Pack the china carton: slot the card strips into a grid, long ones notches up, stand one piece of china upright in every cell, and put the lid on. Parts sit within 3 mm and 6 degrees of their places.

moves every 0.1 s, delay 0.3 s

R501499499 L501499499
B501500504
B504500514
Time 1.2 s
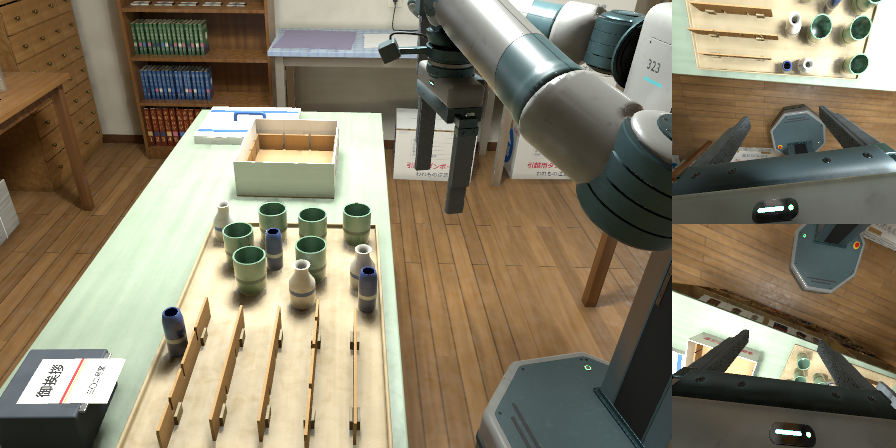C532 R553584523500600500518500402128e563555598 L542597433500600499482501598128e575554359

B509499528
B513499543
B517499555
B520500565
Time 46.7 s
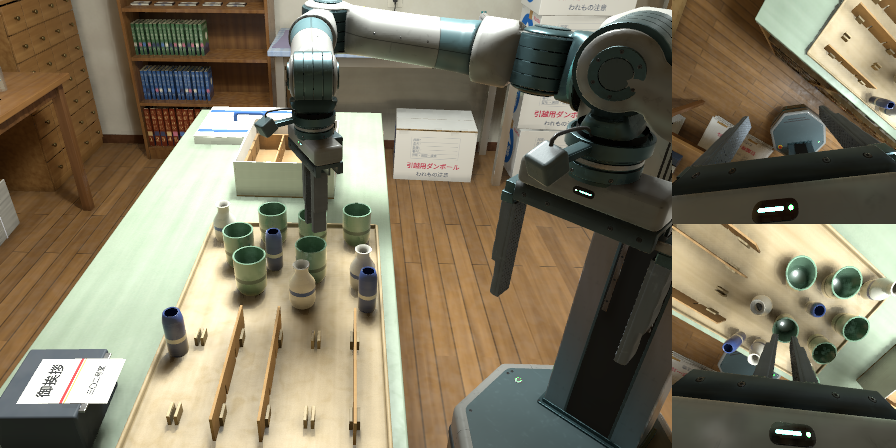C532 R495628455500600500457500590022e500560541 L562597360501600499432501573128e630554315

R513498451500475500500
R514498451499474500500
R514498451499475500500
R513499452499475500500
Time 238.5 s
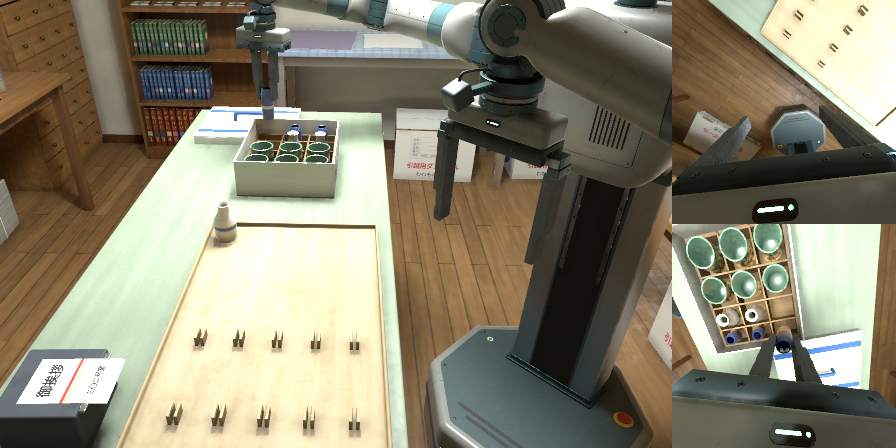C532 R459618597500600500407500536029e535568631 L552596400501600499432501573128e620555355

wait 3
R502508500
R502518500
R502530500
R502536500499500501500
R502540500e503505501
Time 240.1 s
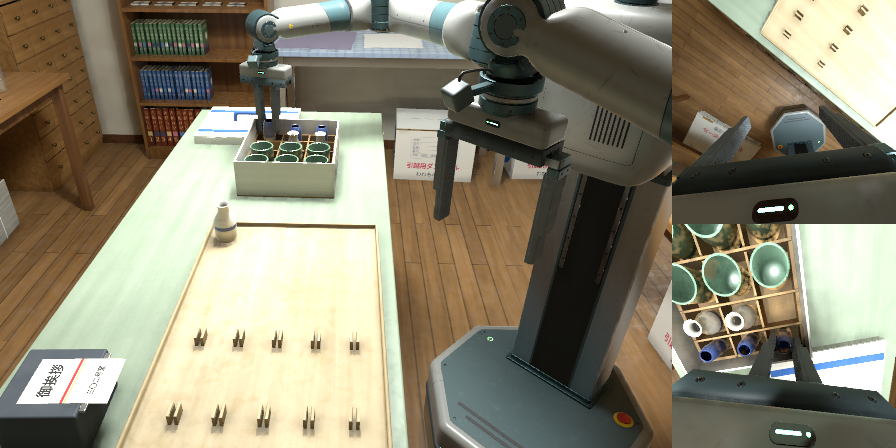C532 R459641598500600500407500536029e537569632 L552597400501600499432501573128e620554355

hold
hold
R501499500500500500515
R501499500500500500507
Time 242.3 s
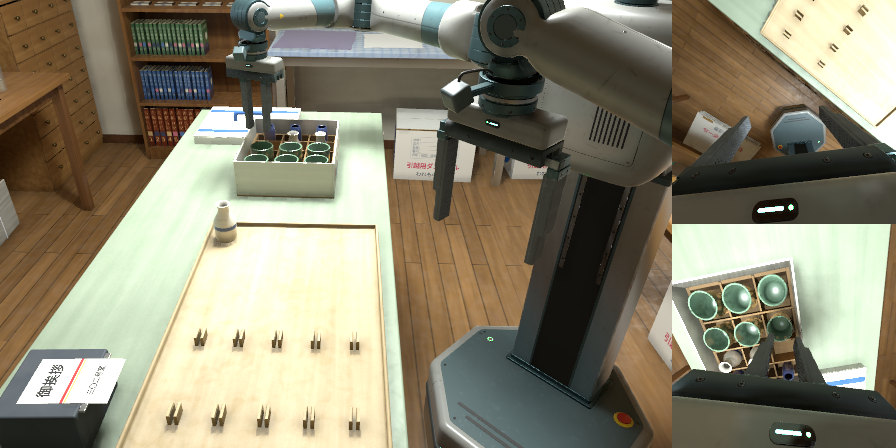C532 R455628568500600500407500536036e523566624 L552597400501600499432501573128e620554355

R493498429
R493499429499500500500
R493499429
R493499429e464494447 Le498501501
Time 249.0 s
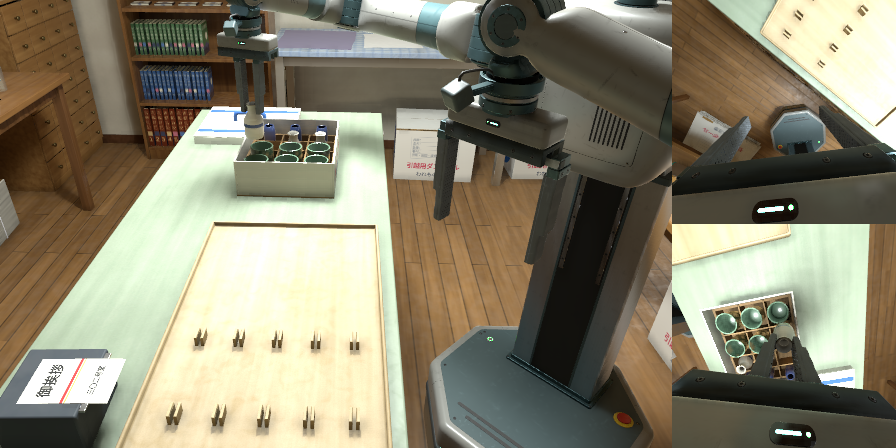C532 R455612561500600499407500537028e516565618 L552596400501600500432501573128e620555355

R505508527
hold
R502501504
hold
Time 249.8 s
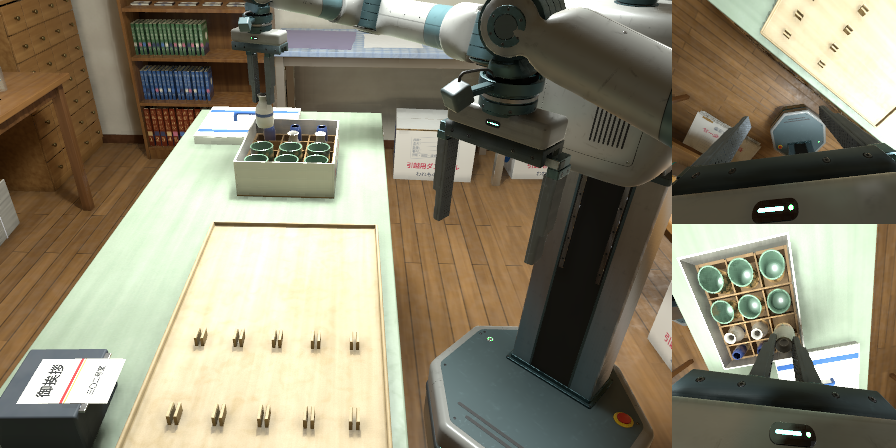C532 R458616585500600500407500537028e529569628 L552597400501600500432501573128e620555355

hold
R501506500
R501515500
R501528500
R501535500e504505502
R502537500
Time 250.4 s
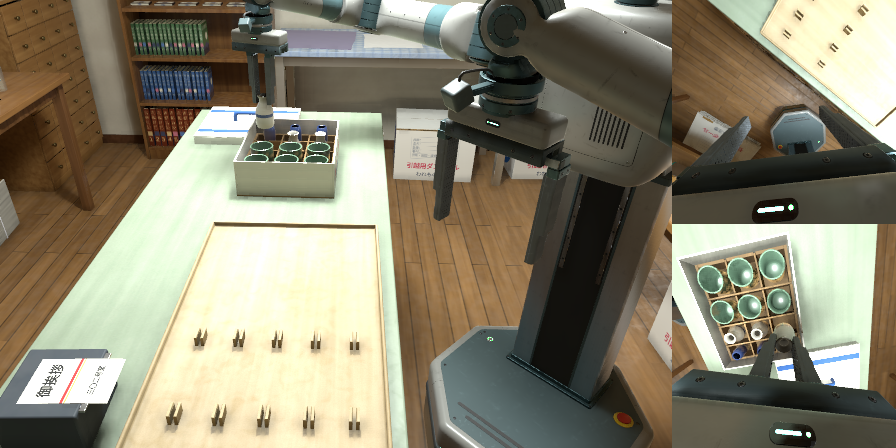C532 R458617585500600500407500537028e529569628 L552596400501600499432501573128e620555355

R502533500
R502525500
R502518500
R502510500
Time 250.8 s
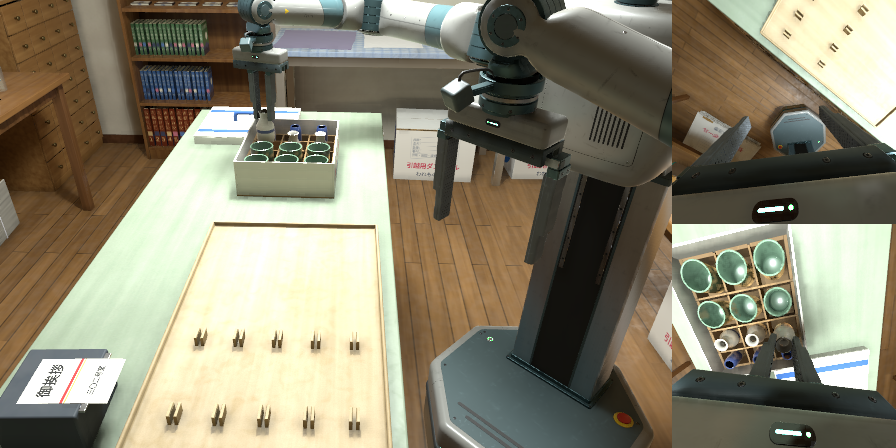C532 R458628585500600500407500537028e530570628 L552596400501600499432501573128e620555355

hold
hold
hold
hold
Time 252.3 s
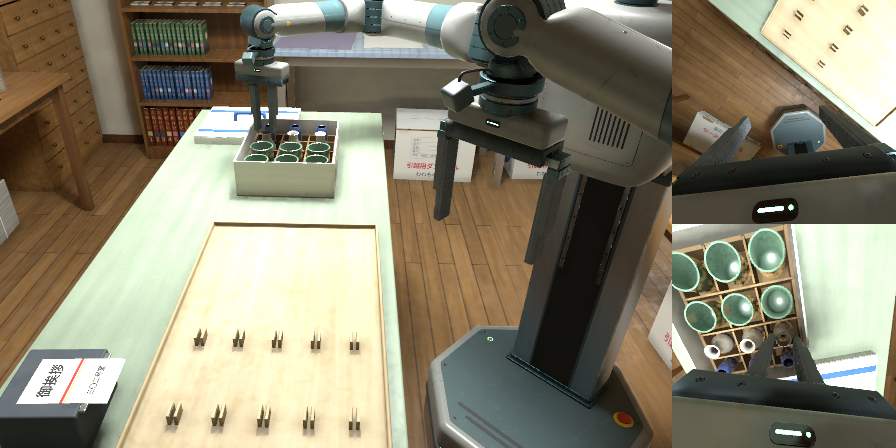C532 R458635585499600500407500537033e531570629 L552596400501600499432501573128e620555355

R489491541500522500500e502503501
R488495542500524500500
R488497541501525500500
R489498541501526500500
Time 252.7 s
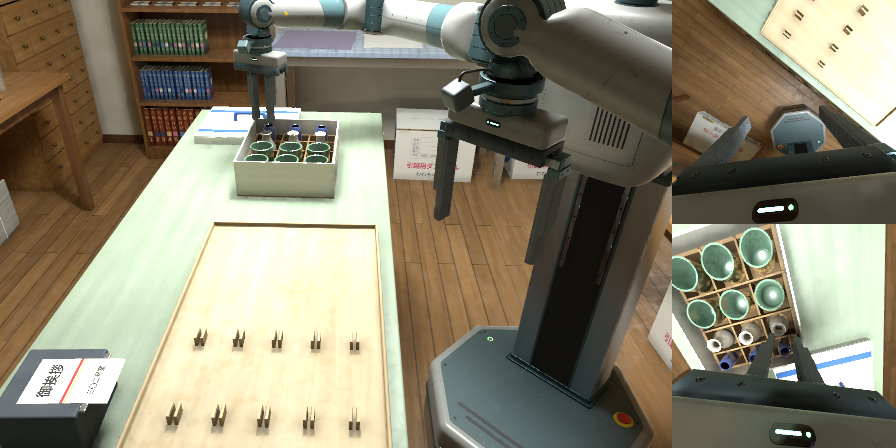C532 R456629590499600499411500546033e532570630 L552596400501600499432501573128e620555355

R490499540501525500500
R489499540500525500500
R489499540500525500503
R489498540501525501500e493500496
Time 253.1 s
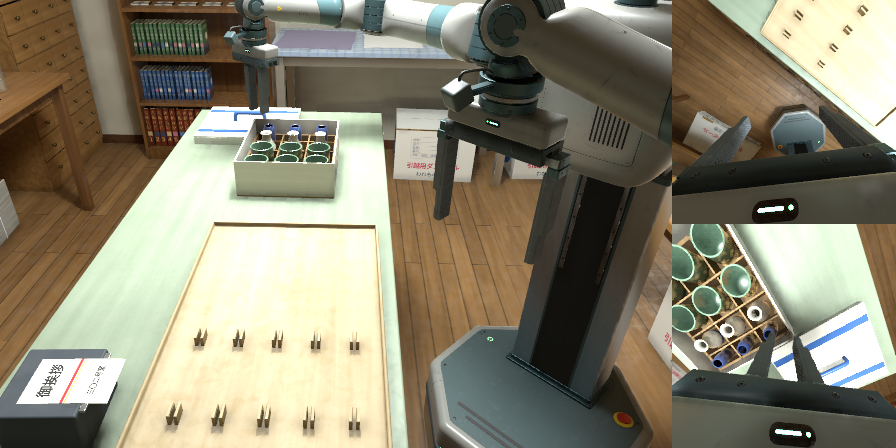C532 R451628604500600500427500568033e532571630 L552596400501600499432501573128e620555355

R489498540501525501495e491501495
R489498540501525501500
R489499540501526500500
R489499540501526500500
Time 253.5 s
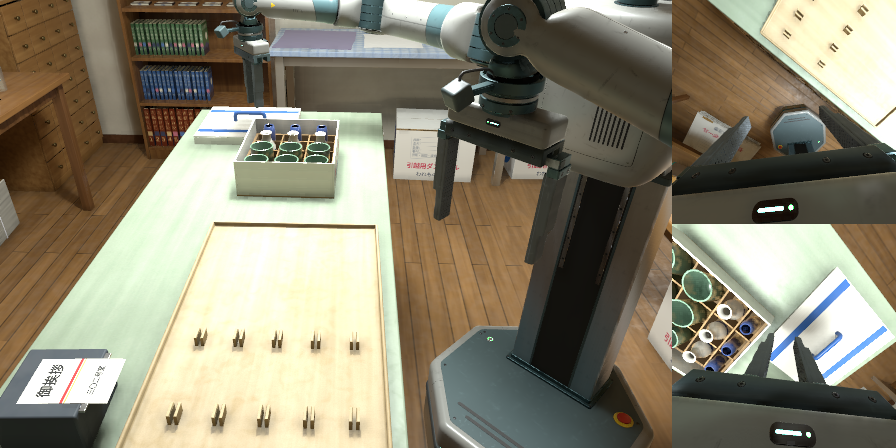C532 R447628617500600499449501586036e531570629 L552596400501600499432501573128e620555355

R489500539501525500500
R490505537501524501500
R491512533501522501500
R493521527501515501500
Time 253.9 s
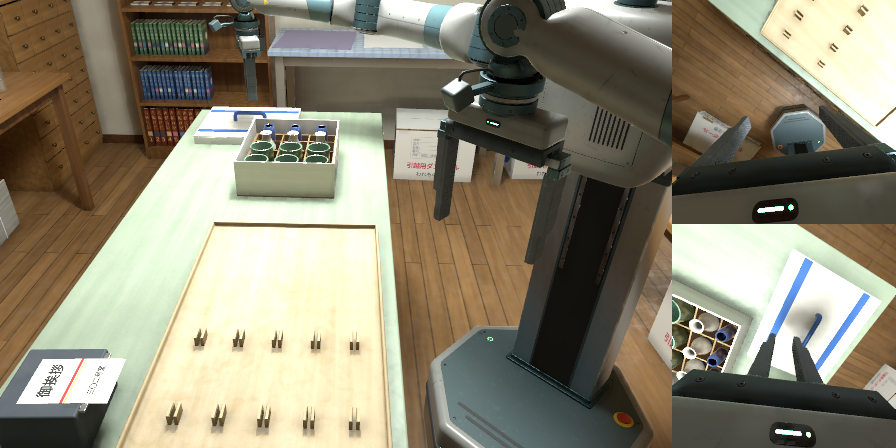C532 R443628630500600499476501597031e528569627 L552596400501600499432501573128e620555355

R495525520
R497520511
hold
R501502502
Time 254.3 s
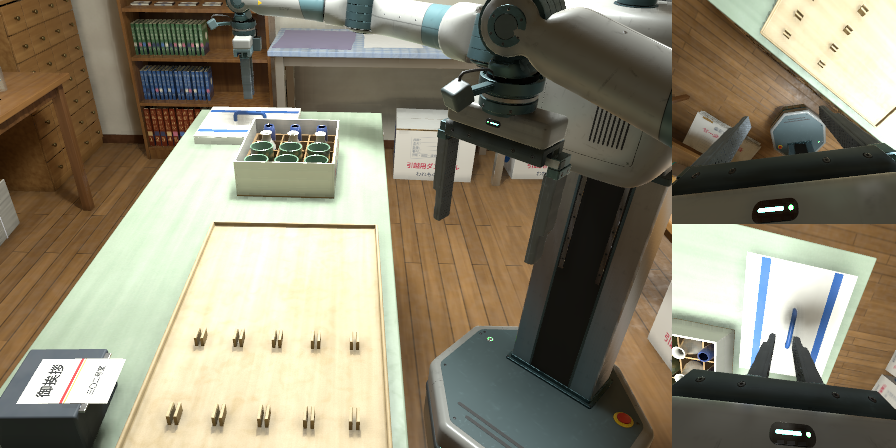C532 R440632641500600499501501600031e523568624 L552596400501600499432501573128e620555355

hold
hold
hold
hold
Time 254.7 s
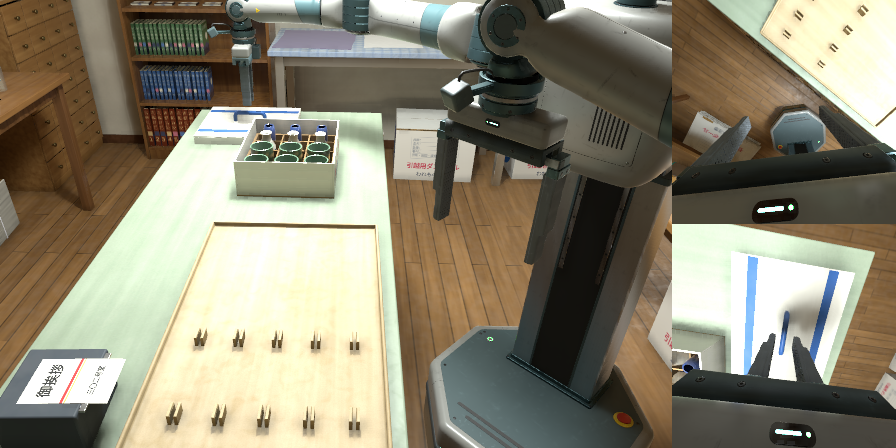C532 R438637644500600500503500600031e521568622 L552596400501600499432501573128e620555355

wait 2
R502506499
R502514499
R502522499
R502525500
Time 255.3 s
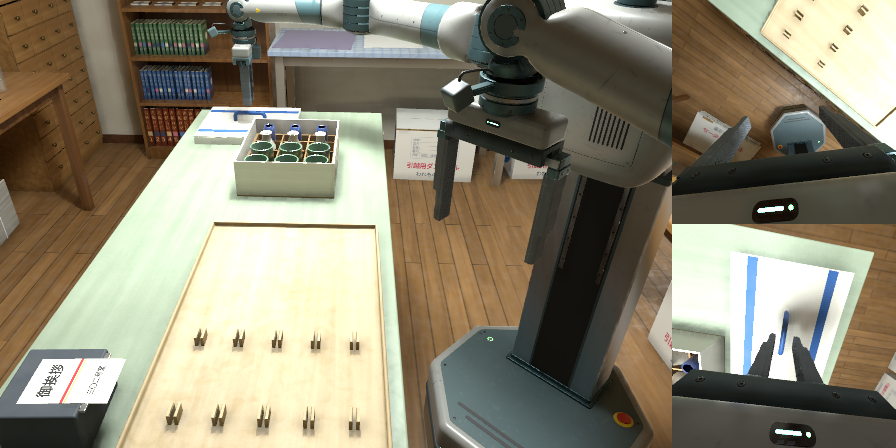C532 R438637644500600500503500600031e522568623 L552596400501600499432501573128e620555355

R501525499
R501522499
R501515499
R502507500500501500500
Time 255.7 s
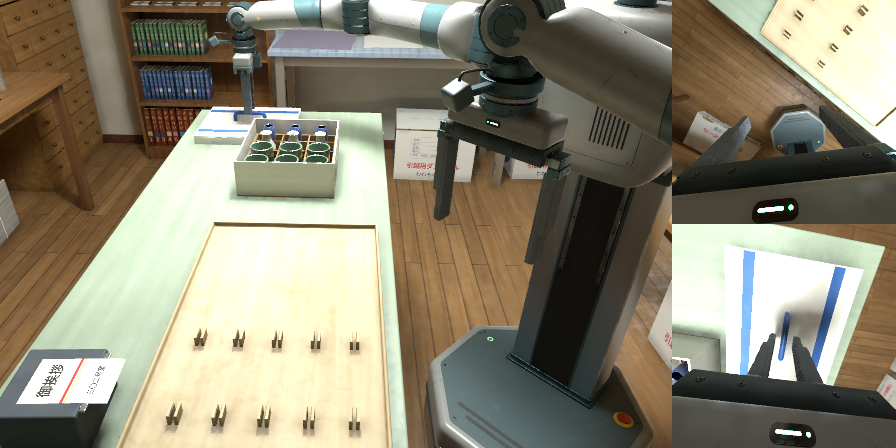C532 R439644644500600500503500600031e521568622 L552596400501600499432501573128e620555355

hold
hold
hold
R501498500500500500468
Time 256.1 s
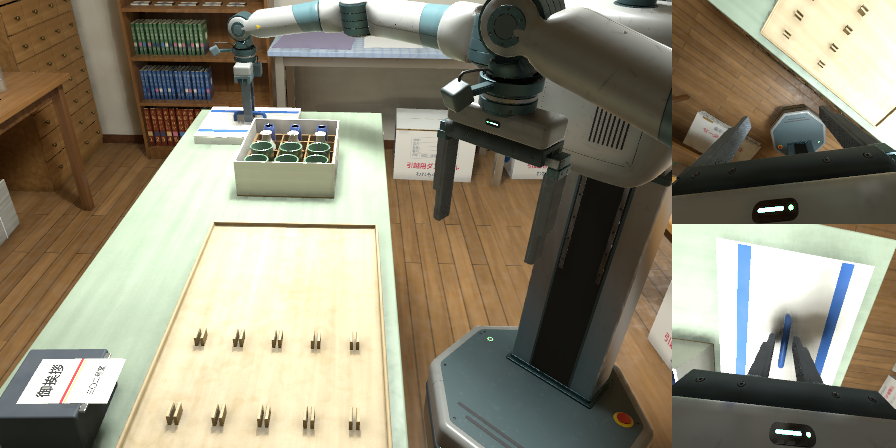C532 R439650644500600500503500600031e520569621 L552596400501600499432501573128e620555355

hold
hold
hold
hold
hold
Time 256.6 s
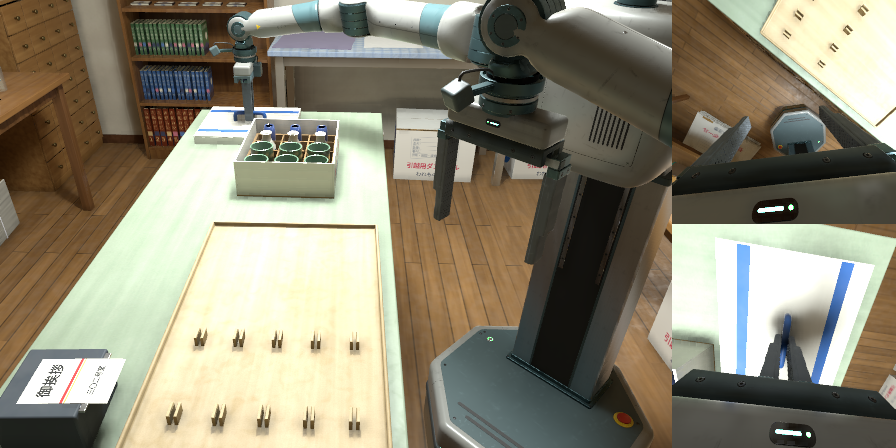C532 R438650644500600500504500600011e520569621 L552596400501600499432501573128e620555355

R502490499e501503499
R502481499
R502469499
R502462500
R502464500
R502471500
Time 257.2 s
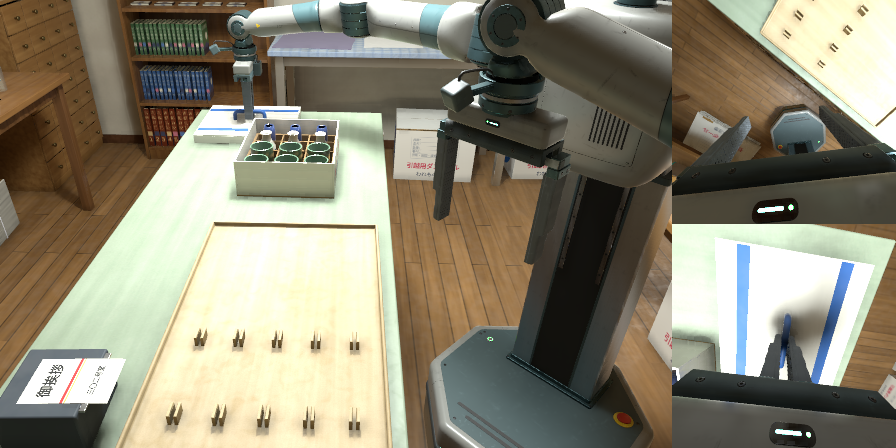C532 R438648644500600500504500600011e521569622 L552596400501600499432501573128e620555355

R502483500
hold
hold
hold
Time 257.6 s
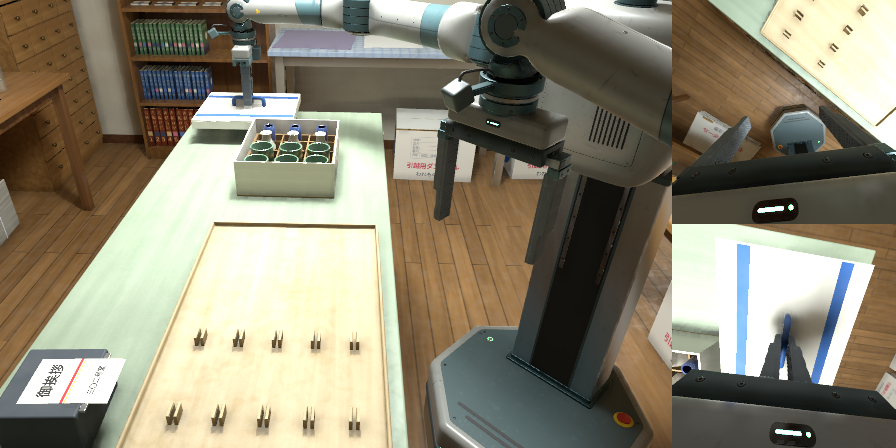C532 R439637644500600500504500600011e522568622 L552596400501600499432501573128e620555355

R501491499
R501483499
R502471499
R503464498500499500500
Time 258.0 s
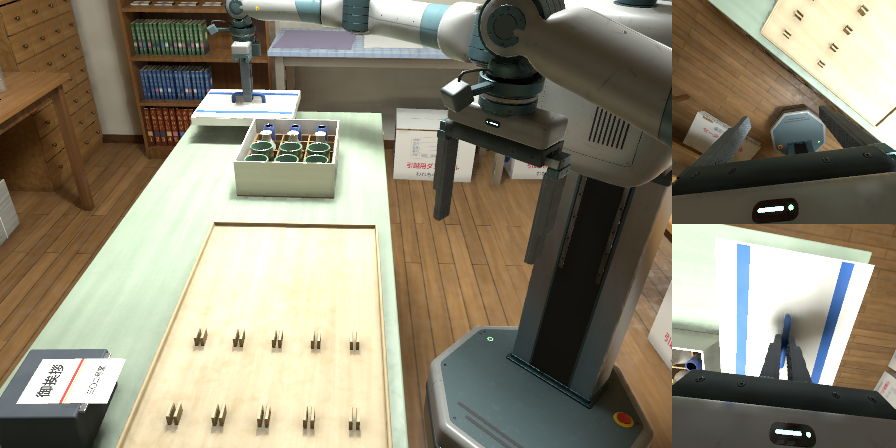C532 R439635644500600500504500600011e521568622 L552596400501600499432501573128e620555355

R506463489500494500500
R510469479500488500500
R513479469500482500500e514505509
R515488465500479500500e515508510
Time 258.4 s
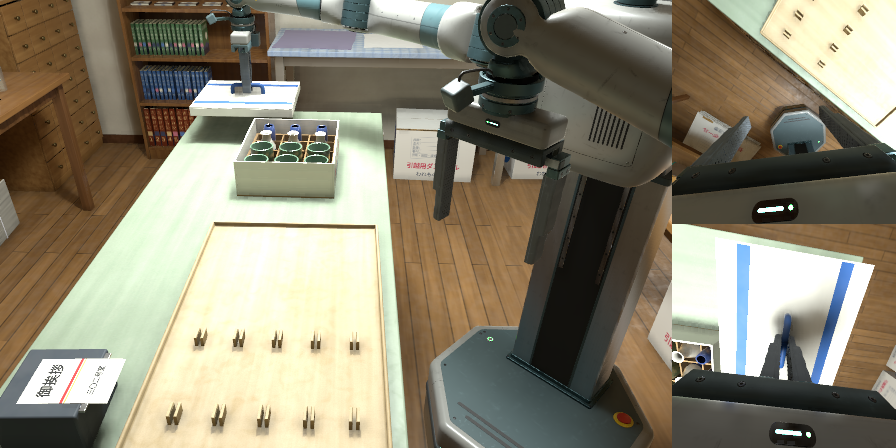C532 R439627643500600500503500600011e521567622 L552596400501600499432501573128e620555355

R515494463499476500500
R515497463499475499500
R515498464499475499500
R515499464499475499500
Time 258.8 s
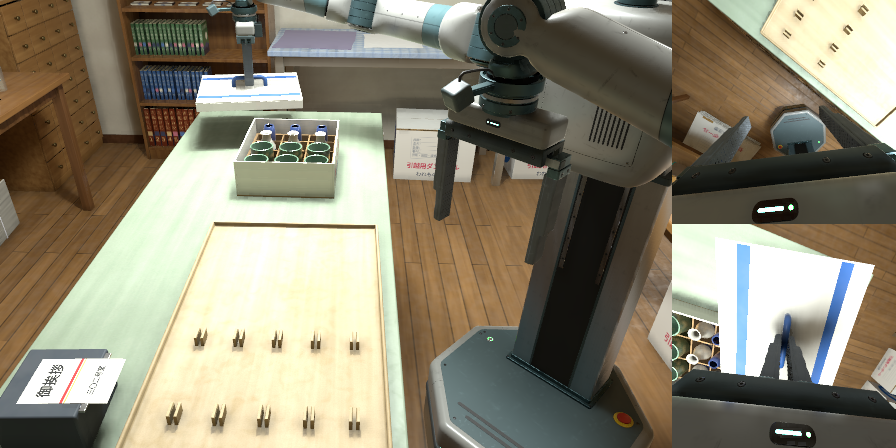C532 R442620634499600501484499599011e526568625 L552596400501600499432501573128e620555355

R515499464499475500500
R515499464499475500500
R515498465499475500500e506504503
R515498465499475500500e504505502
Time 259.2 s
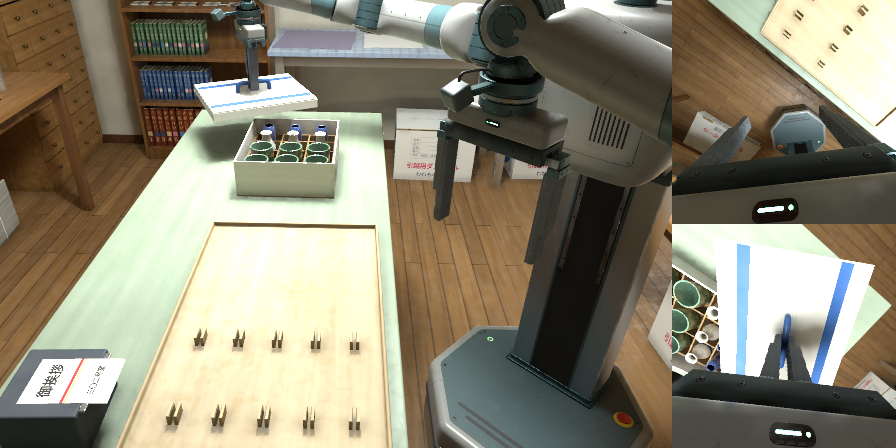C532 R447620623500600501457499590011e530569628 L552596400501600499432501573128e620555355

R515498465500476500500
R515499465500476500500
R515498465500476499500
R515498465499475499500
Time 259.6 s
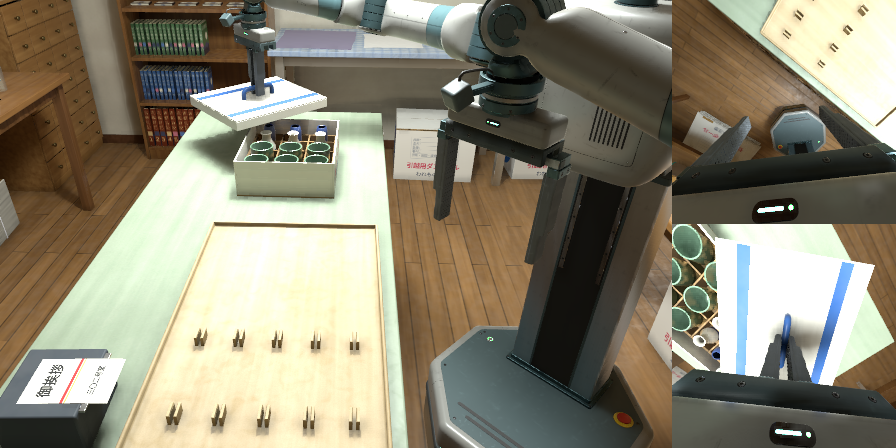C532 R451620611499600500433499575011e533570630 L552596400501600499432501573128e620555355

R515498465499475499500
R514499465499475500500
R515499465499475500500e495501497
R515499464500475500500e495502497
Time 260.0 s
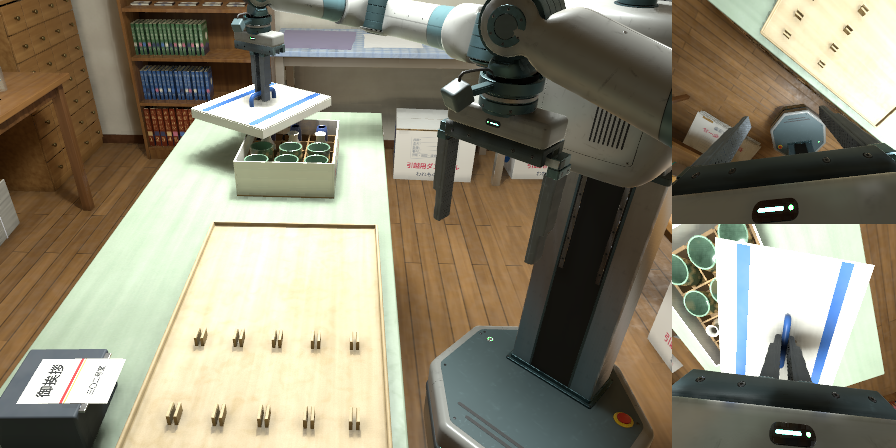C532 R456620600500600501415499553011e534571630 L552596400501600499432501573128e620555355

R515500464500476500500e493501496
R515502464500476500500e492501495
R513506469499481499500e493499496
R511509476499486499500
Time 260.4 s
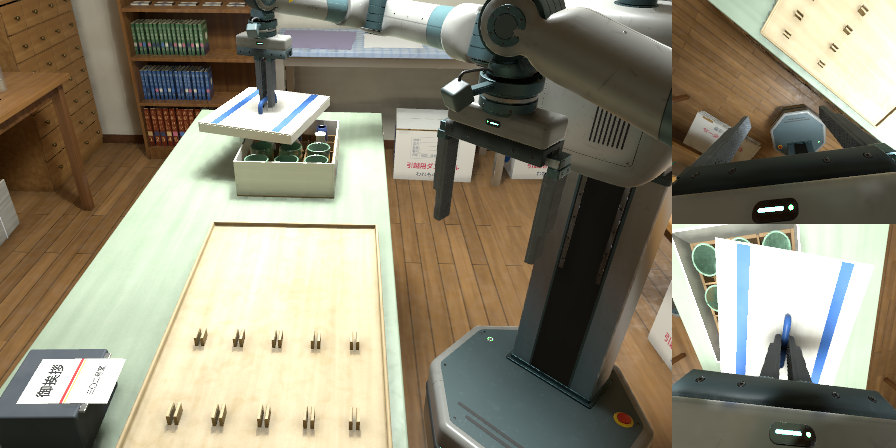C532 R460620589499600500404499527011e533571630 L552596400501600499432501573128e620555356

R507508486499492500500
R504504493
hold
R502499499500500500500
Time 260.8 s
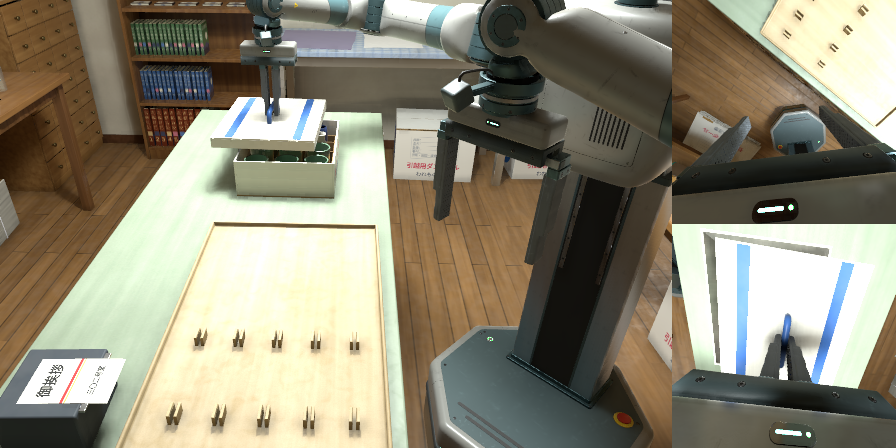C532 R464623579500600500400500507011e531571629 L552597400501600499432501573128e620555356

hold
hold
hold
hold
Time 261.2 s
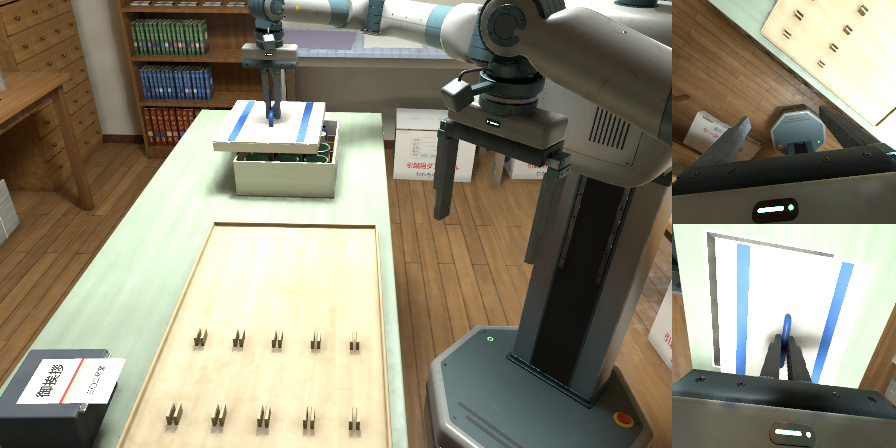C532 R464624578500600499400500505011e532571629 L552596400501600499432501573128e620555356

hold
R508499496
R514499491
R521500486
R523500484
R524501484
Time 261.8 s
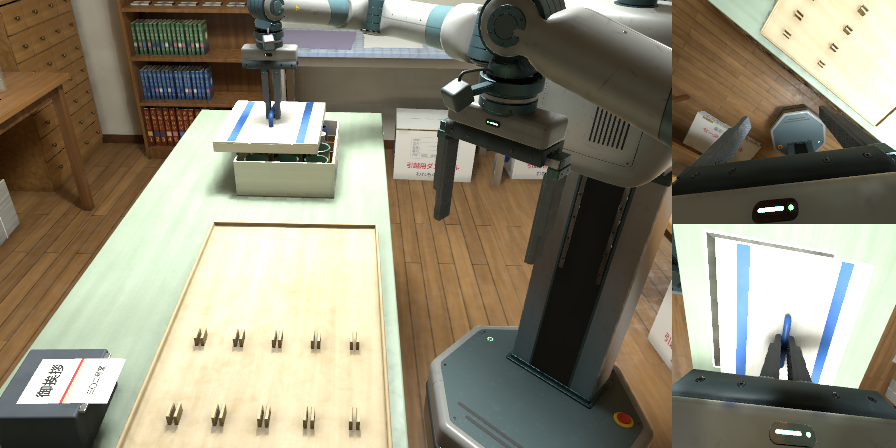C532 R465624578500600500400500505011e531570629 L552596400501600499432501573128e620555356

R522502486
R516504490e501503500
R510505494
R505507497
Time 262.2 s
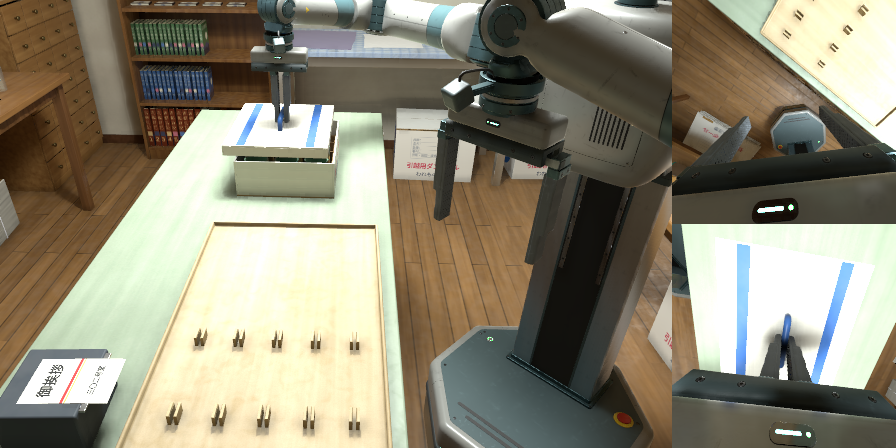C532 R471624573499600500400499505011e533570630 L552596400501600499432501573128e620555356

R503508499
R502511500
R502512500
R501512500
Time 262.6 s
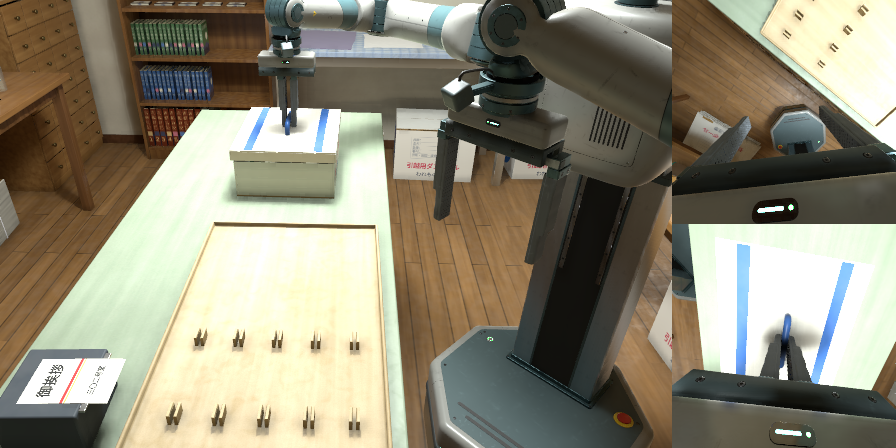C532 R475626570500600500400500505011e534571631 L552596400501600499432501573128e620555356

R501511500
R501507500
hold
hold
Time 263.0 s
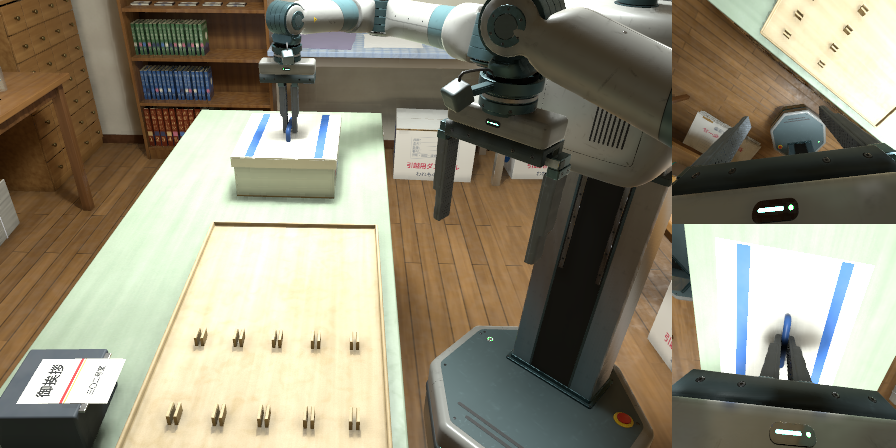C532 R475630570500600500400500505011e535571631 L552596400501600499432501573128e620555356

hold
R502500500500500500529
hold
hold
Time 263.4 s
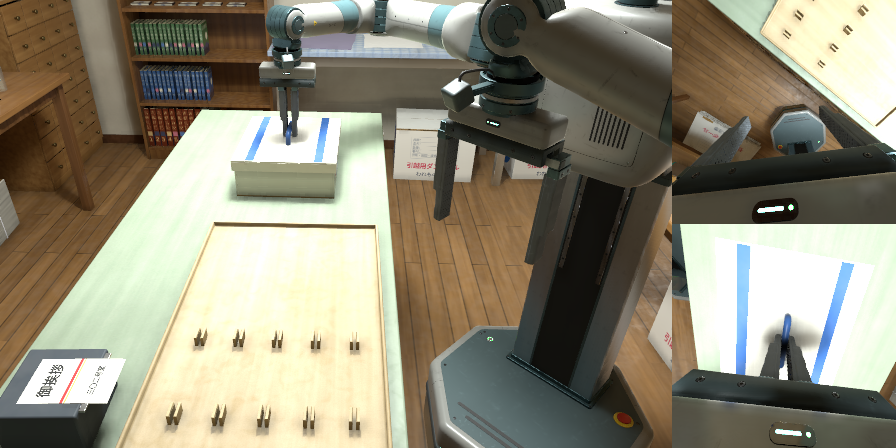C532 R475632570500600500400500505011e535571631 L552596400501600499432501573128e620555356

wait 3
R501487500
R501475500
R502458499e493500496
R505448498500500500540
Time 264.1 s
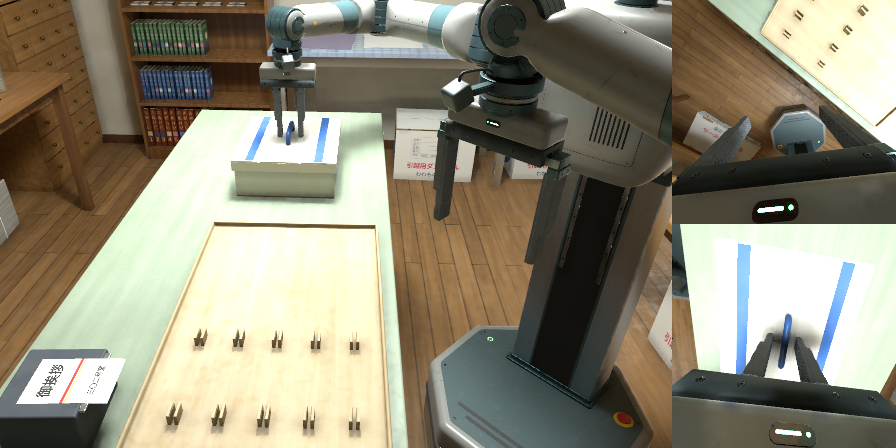C532 R475633570500600500400500505040e535571631 L552596400501600499432501573128e620555356

R513443496e492492496
R523444494e497482500
R535451491e504476503 Le498501501
R543459488e509474504 Le500498500
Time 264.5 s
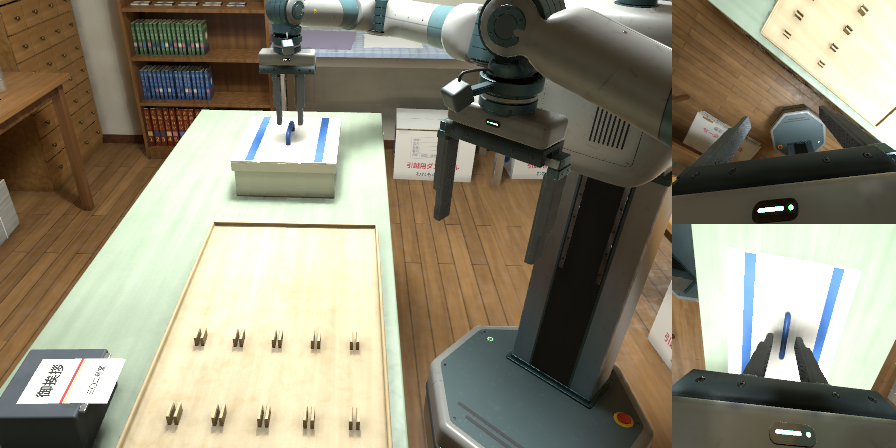C532 R476622570500600499400500505040e534571631 L552596400501600499432501573128e620555356

R541469489e510477505
R533478491e509479504
R521487494
hold
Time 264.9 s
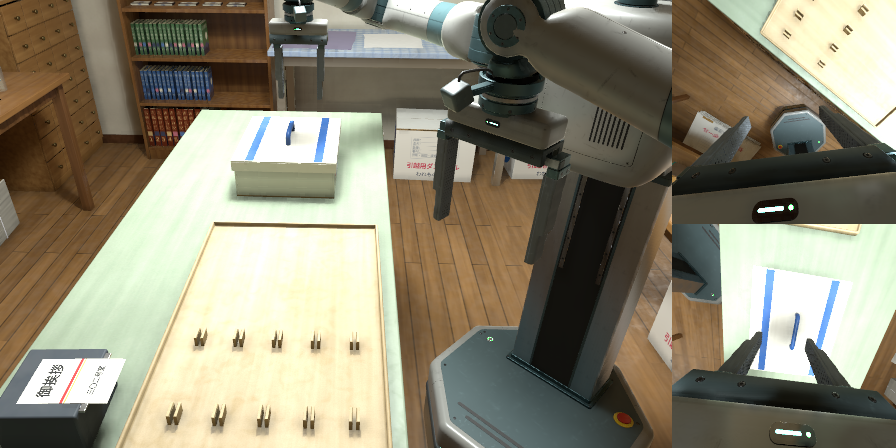C532 R484606568499600499400499505080e535565631 L552596400501600499432501573128e620555356

hold
hold
hold
hold
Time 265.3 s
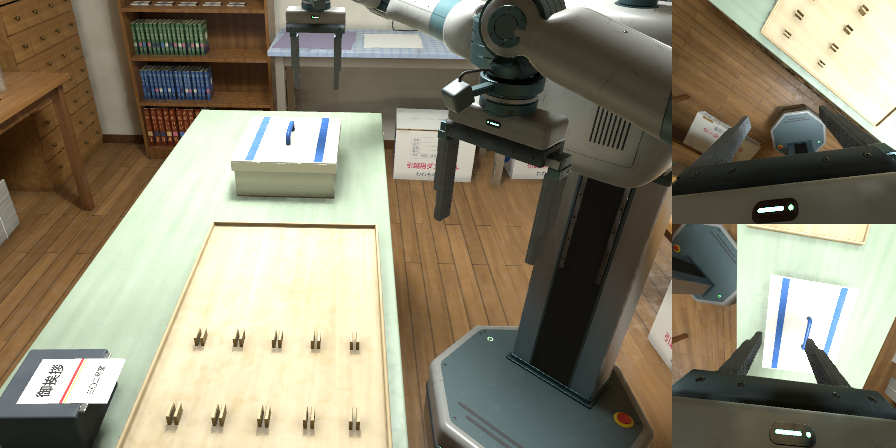C532 R492600566500600500400500505080e538560633 L552597400501600499432501573128e620555356

hold
hold
hold
hold
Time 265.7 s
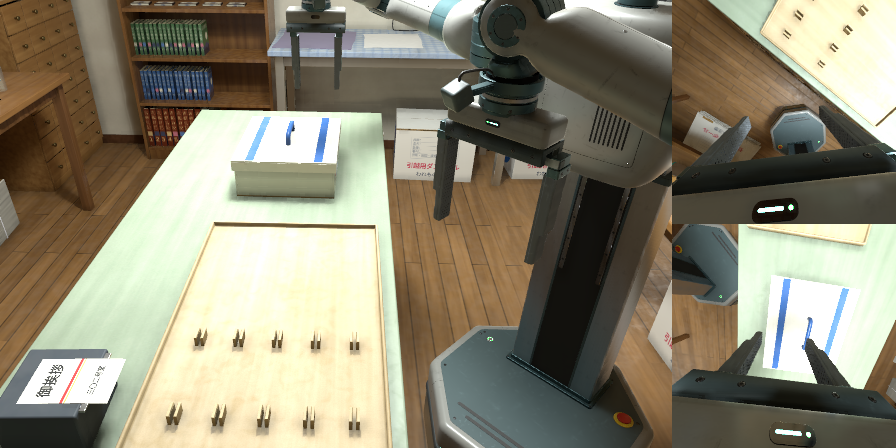C532 R493600565500600500400500505080e538560633 L552596400501600499432501573128e620554356

hold
hold
hold
hold
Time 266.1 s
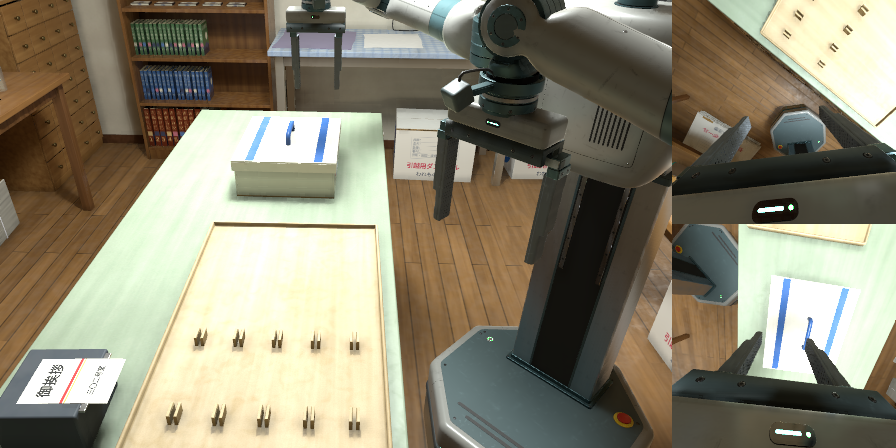C532 R493600565500600500400500505080e538560633 L552596400501600499432501573128e620554356

done
